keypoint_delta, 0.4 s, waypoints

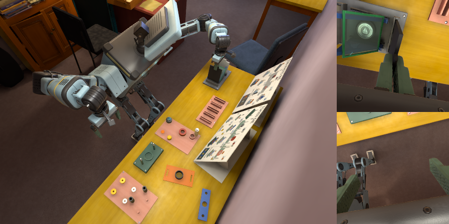R -283 779 452, 0 100 0, -58 0 -81, 110. L 312 939 998, -1 100 0, -58 -1 -82, 5. Base. Camera 1112, -1 83 56, 100 1 0

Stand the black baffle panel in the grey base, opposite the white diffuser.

L499503499504500505499500498 B500500500
